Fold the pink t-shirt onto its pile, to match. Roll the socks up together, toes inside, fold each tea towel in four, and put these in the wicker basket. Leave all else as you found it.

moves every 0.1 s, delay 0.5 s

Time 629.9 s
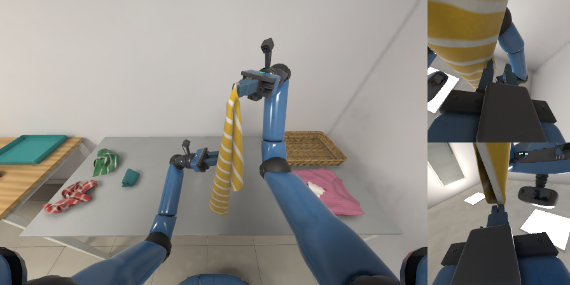C542 R512534335431492428573500431002e552602328 L510603344588459476526500597024e449650282 E500542

hold
hold
hold
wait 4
L500499499
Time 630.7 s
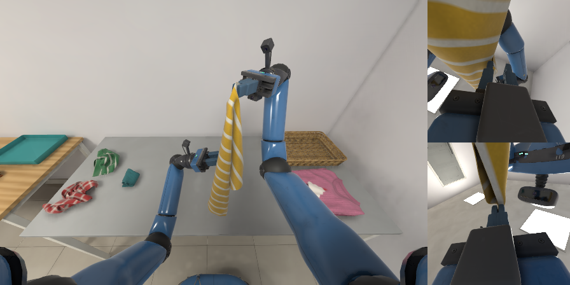C542 R512534335431492428573500431002e552602328 L510603344588459476526500597024e449650282 E500542

L501499498
L502498497499499500500
L503498496
L504497496
L505497496
L506497497
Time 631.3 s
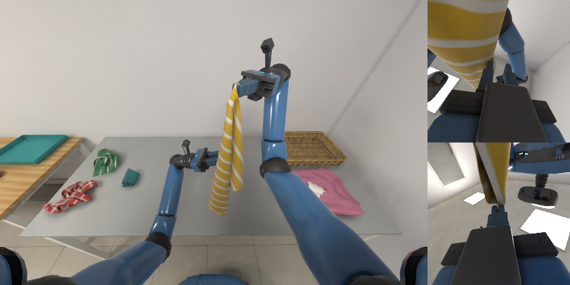C542 R512534335431492428573500431002e552602328 L510603344588459477526500597024e449650282 E500542

L507497498
L506497499
L505497499
L504498499
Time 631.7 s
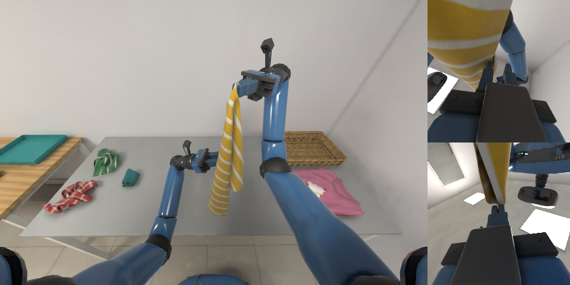C542 R512534335431492428573500431002e552602328 L512601342589459477525501597024e450651280 E500542

hold
L501499500
hold
hold
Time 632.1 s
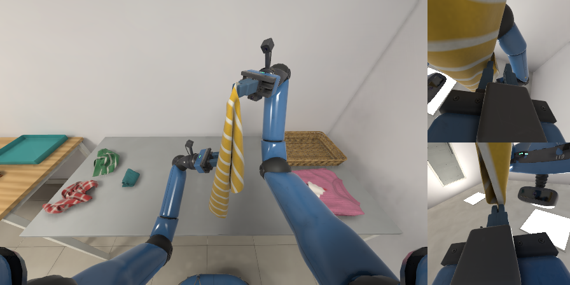C542 R512534335431492428573500431002e552602328 L514600342589459478525501597024e450651280 E500542

hold
hold
hold
hold
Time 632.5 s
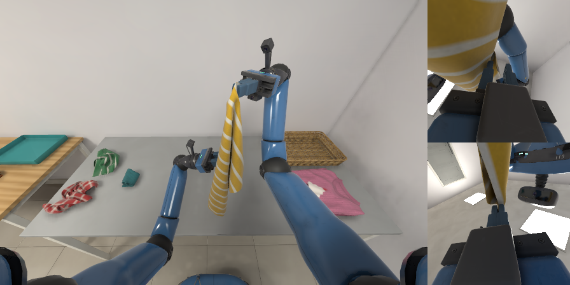C542 R512534335431492428573500431002e552602328 L515600342589459478525501597024e451651281 E500542

hold
hold
hold
hold
hold
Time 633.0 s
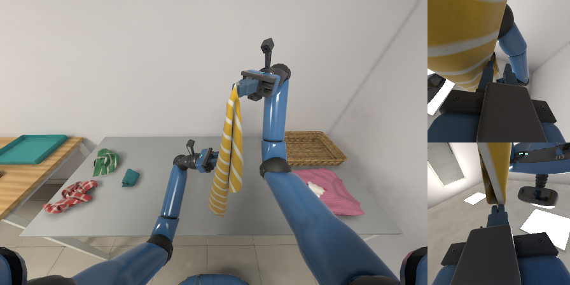C542 R512534335431492428573500431002e552602328 L515600342589459478525501597024e451651281 E500542

hold
L500500499500500500476
hold
hold
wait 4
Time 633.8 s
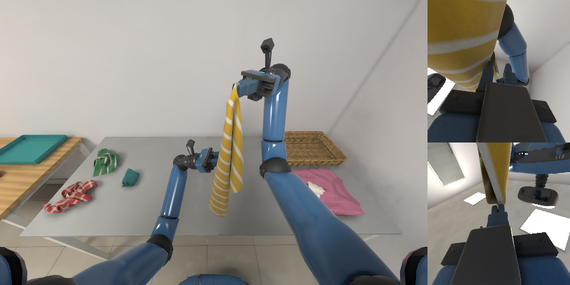C542 R512534335431492428573500431002e552602328 L515600342589459478525501597024e451651280 E500542

hold
hold
hold
hold
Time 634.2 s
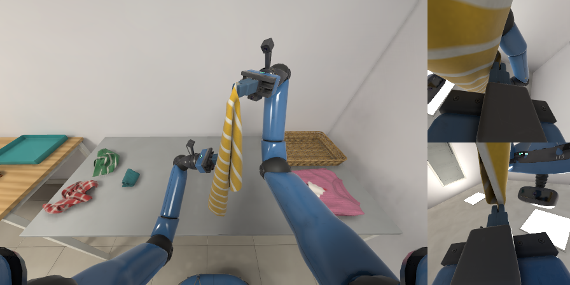C542 R512534335431492428573500431002e552602328 L515600342589459478525501597002e451651280 E500542

hold
hold
hold
hold
